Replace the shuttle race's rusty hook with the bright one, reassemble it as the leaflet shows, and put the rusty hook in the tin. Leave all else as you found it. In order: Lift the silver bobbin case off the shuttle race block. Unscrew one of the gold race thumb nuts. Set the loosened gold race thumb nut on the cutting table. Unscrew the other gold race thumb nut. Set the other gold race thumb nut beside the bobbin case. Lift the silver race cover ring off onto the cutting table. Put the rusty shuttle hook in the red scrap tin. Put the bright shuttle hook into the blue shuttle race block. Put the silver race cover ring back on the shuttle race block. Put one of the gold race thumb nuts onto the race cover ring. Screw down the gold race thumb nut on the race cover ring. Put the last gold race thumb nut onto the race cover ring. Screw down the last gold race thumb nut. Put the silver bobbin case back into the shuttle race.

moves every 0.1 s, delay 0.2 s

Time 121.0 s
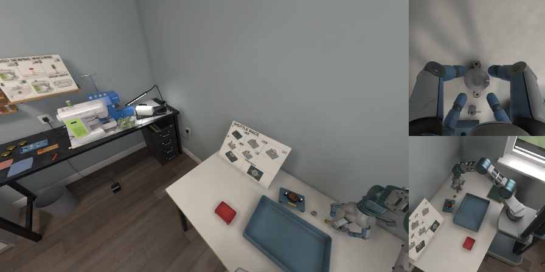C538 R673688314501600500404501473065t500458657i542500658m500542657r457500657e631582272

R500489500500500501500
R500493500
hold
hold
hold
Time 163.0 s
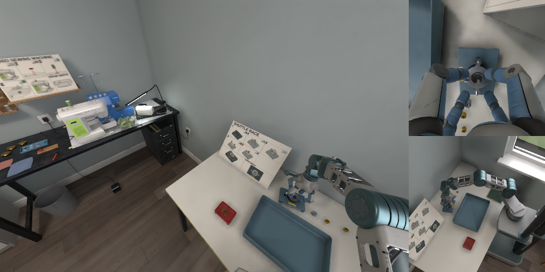C538 R631680348500600500594500535047t500467657i532500657m500533657r467500657e610587285

R522495482500463500500t500505498i491500497m500491497r509500497
R523497482500461500500t500503500i497500500m500496500r503500500e511501485
R524499482500460500500t500503501m500498501e512503487
R524500482500459500500t500502502m500499502e511501487
R524501482500459500500t500501499i496500499m500497499r503500499e511502487
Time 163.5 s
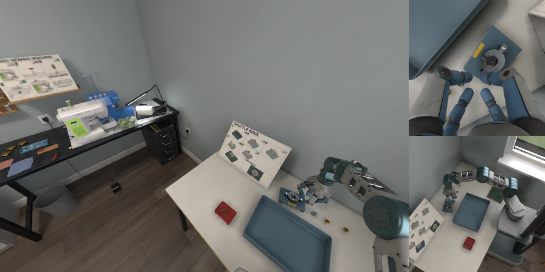C538 R641677340500600500556500583028t500476656i522500656m500523656r477500656e615585279

R524502481500460500500t500507497i488500495m500489495r511500495
R524503481500460500500t500501500i501500500m500499500r500500501
R523504482500460499500i503500501
R523504482500460499500t500497502r494500503
R523505482500459500500r497500501
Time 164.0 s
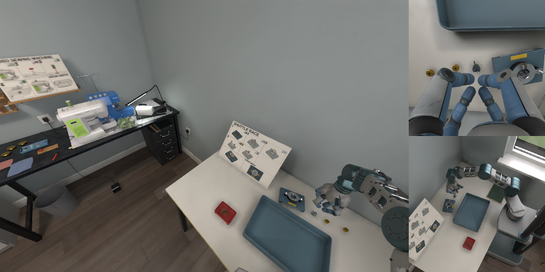C538 R654678330499600500485500599020t500480656i517500655m500519655r482500656e621586272

R524506481500460500500e512509488
R524507481500460500500
R523508482500460499500
R523510482500460499500
R523511483500461500500
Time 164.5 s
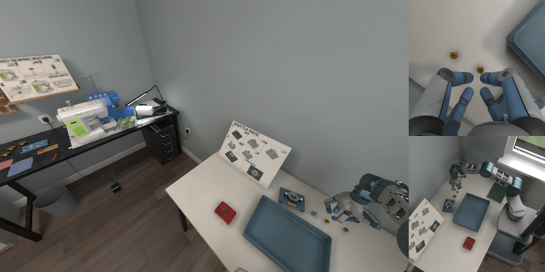C538 R667681320499600500423500563025t500478657i522500657m500522657r478500658e627589266

R521512483500464500500
R518513486500468500500
R514513488500474499500
R511513492501481499500
R507512495500489500500e503510496
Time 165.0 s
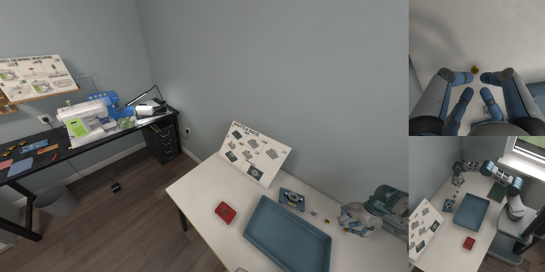C538 R677687312499600500400499504025t500478657i522500657m500522657r478500658e633594262

R503509497500495500500
hold
R500501500
hold
hold
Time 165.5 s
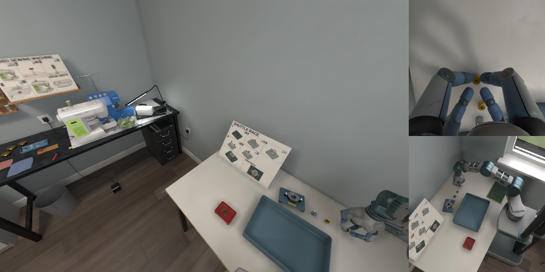C538 R680692310500600500401500489025t500478657i522500657m500522657r478500658e635598261

R501501500
R501503499
R501507500
R500509500
R500508500
R500505500
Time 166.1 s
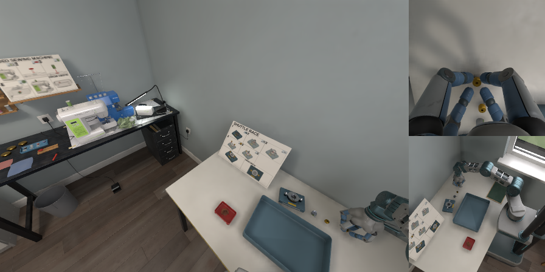C538 R680694310500600500401500489025t500478657i522500657m500522657r478500658e635599262

R500503500
R500501500
hold
Rt500505500i496500501m500496501r505500500
hold
Rt500505500i496500500m500495500r505500500
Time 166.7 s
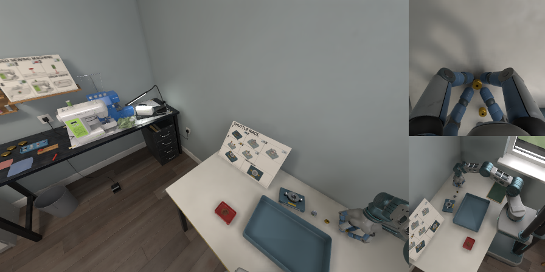C538 R680696310500600500401500489025t500478657i522500657m500522657r478500658e636600262

Rt500505500i494500500m500494500r505500500
Rt500505500i494500500m500494500r505500500
Rt500500499m500499500r501500500
Rt500504498i495500497m500494497r505500497
Rt500508495i489500493m500487492r512500493
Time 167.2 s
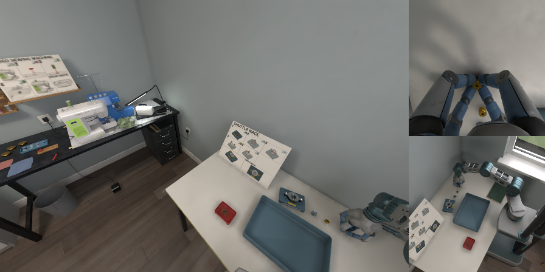C538 R680696310500600500401500489015t500484658i517500658m500518659r483500658e636600262

Rt500512494i485500490m500482490r517500490
Rt500509496i488500493m500486492r513500493
hold
Ri488500494m500486493r513500494
Ri487500493r514500493
